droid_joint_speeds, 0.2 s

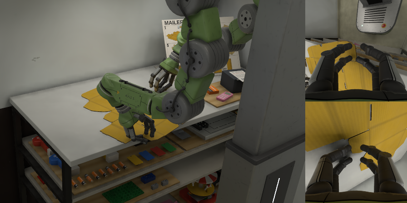R joints 11 34 1 43 59 -93 -82, 607 -169 25, 12 49 -86, -7 87 48, 20, tips 19 -18 146, 18 18 146, -18 18 146, -18 -18 146. L joints 10 -21 25 82 75 -130 -49, 315 121 15, -20 -50 -84, -7 86 -50, 19, tips 18 17 147, 18 -17 147, -18 -17 147, -18 7 142. Torso joints 817. Base. Camera -691 956 826, 68 -58 -45, -62 -78 8

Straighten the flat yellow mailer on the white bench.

[0.02, -0.06, 0.03, 0.07, 0.02, -0.04, 0.00, 0.82, -0.002, 0.005, 0.002, 0.000, 0.000, 0.000, 0.000, 0.000, 0.000, 0.000, 0.000, 0.000, 0.03, -0.14, 0.08, 0.12, 0.06, -0.09, 0.06, 0.85, 0.000, 0.000, 0.000, 0.000, 0.000, 0.000, 0.000, 0.000, 0.000, 0.000, 0.025, 0.001, -0.001, 0.000, 0.000, 0.00]
